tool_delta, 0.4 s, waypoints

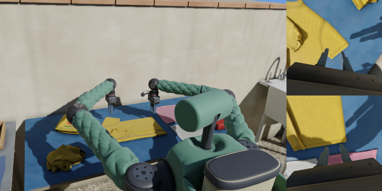R 121 855 1610, 3 100 -7, -40 7 92, 34. L -194 856 1571, 2 100 -6, -39 7 92, 36. Base. Camera 1736, 2 41 91, 100 -5 0

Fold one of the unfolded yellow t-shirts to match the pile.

R500518507492500500500 L500516507492501500500 B500500500
